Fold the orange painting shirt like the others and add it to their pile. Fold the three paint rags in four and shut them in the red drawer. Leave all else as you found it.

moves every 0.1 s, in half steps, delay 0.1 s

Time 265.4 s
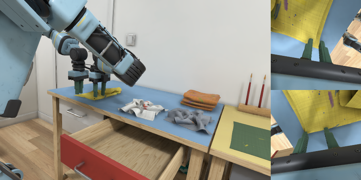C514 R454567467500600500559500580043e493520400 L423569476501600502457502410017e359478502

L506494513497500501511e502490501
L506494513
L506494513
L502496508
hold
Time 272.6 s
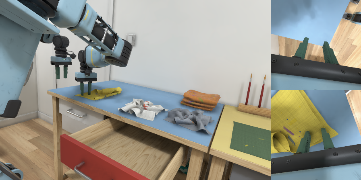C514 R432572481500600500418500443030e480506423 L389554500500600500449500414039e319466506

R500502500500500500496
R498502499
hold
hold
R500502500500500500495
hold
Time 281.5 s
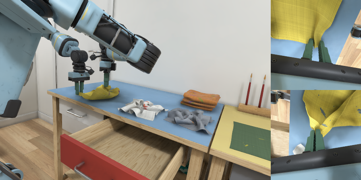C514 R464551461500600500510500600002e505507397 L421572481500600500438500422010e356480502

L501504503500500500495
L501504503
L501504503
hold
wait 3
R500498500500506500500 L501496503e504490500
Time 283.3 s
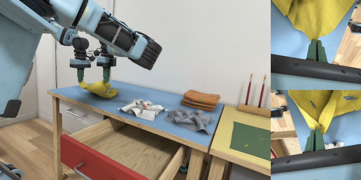C514 R464545461500600500545500589002e505504398 L420553490500600500438500422003e350468504

R498478499500530500500e506476506 L494440532
R497460498500522500500e510462506 L495436527500504500500
R495442497500514500500e513448510 L494434522500508500500
R494434494499510502500e513440510 L492434521500510500500
R494432494499508502500e511440509 L494432522500510500500
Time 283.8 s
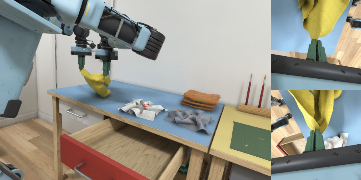C514 R463536461500600500565500576002e508494400 L419535498501600500435500424003e344459505

R494430494500508500500e505436510 L494432522499508502500
R493432493498510499500e505438508 L493434519499508502500
R486434492500510500500e503434507 L490434513500510500500
R480438487500510500500e500438507 L488436504500510500500
R478436486500510500500e497434505 L488434500500508500500
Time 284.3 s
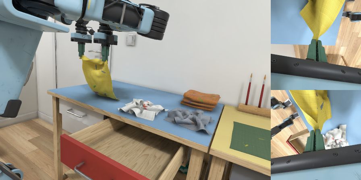C514 R460517459500600500571500570002e510477402 L417517503500600500429500430003e340451503

R476436485497508501500e494438506 L490436501500508500500
R476434485500508500500e493444503 L490436501500510500500
R479442485500508500500e490440501 L490442501500510500500
R486464492500506500500e495458497 L493462500
R495488497e498486499
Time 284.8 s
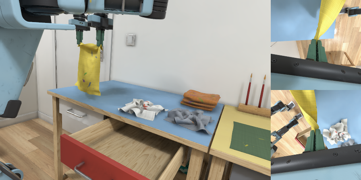C514 R454500455500600501576500564002e508460403 L414499503501600500423500436003e336444502

R502500501e500500500
hold
hold
L501500498
hold
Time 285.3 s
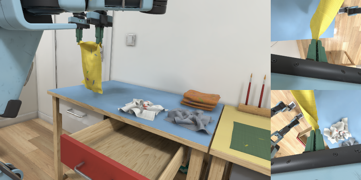C514 R454498455500600500577500564002e508458403 L414498503500600500423500436003e336443501

hold
hold
hold
hold
hold
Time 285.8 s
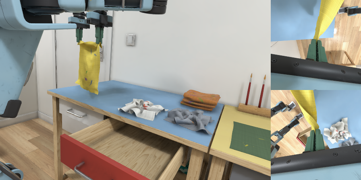C514 R454498455500600500577500564002e508458403 L414498503500600500423500436003e336443501

hold
hold
hold
hold
hold
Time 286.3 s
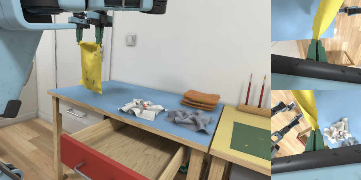C514 R454498455500600500577500564002e508458403 L414498503500600500423500436003e336443501

hold
hold
hold
hold
hold
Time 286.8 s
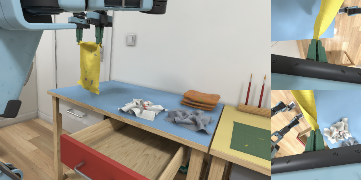C514 R454498455500600500577500564002e508458403 L414498503500600500423500436003e336443501

hold
hold
hold
hold
hold
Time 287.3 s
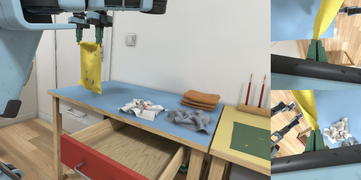C514 R454498455500600500577500564002e508458403 L414498503500600500423500436003e336443501

hold
hold
hold
hold
hold
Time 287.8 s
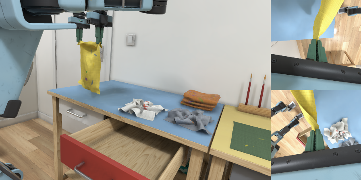C514 R454498455500600500577500564002e508458403 L414498503500600500423500436003e336443501

hold
hold
hold
hold
hold
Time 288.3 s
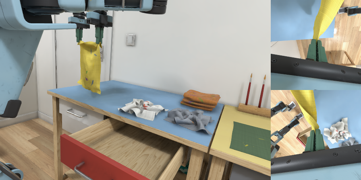C514 R454498455500600500577500564002e508458403 L414498503500600500423500436003e336443501

hold
hold
R493512493 L491512495
R482524487 L484524488
R479528485 L479528485
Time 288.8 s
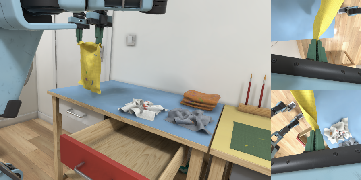C514 R453499454500600500577500564002e508458403 L413499503501600500423500436003e335444501

R482526487 L481526486
R493526493 L493528493
R502528501 L503528502
R507528504 L507528507e508508502
R510526506 L509528508e511506502
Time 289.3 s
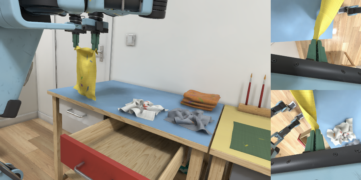C514 R450507452500600500577500564002e509462403 L410507500500600500423500436003e333447503

R518526513501500498500 L516526512503500499500
R525526520502500497500 L525524520504500498500
R528526524502500497500 L529526525502500497500
R529526525504502498500 L529526525502500497500
R529526525505500496500 L529526522503500495500
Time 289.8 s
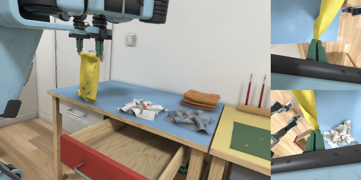C514 R455514456502600501577498564002e509466403 L415514505502600501423502436003e337450503

R530526523503500495500 L530526523505500496500
R533532527503500495500e501508498 L533532527505500496500
R539540531506500494500 L539540531504500493500
R540542534506500494500 L540542534504500493500
R540544534506500494500 L540544534506500494500e534524498
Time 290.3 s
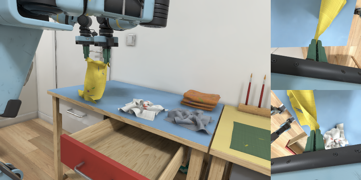C514 R464523463506600505577492564002e510470402 L424522512506600504423507437003e345456504

R540542534506500494500 L541542532506500494500e535524496
R541542532506500494500 L540542534506500494500e534528495
R539542531506500494500 L540542534506500494500e535528493
R537544532503500495500 L539546531504500493500e536532491
R537546532503500495500 L538546530504500493500
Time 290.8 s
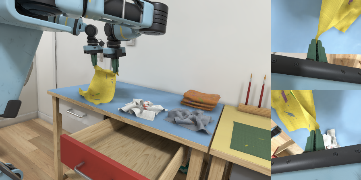C514 R475534472511599509576485563002e510476402 L435534521511599509424514437003e355464503

R538544533506502494500 L538544533506500494500
R538548530506502494500 L538548530505500496500
R534542528505500496500 L536542529505500496500
R522524518 L522524518
R509506505
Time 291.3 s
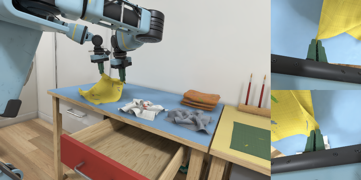C514 R485547481515598512576480562002e508482405 L446547529515598512424520438003e366474499

R500498500501500498500 L500500500501500498500
hold
hold
hold
L500498500
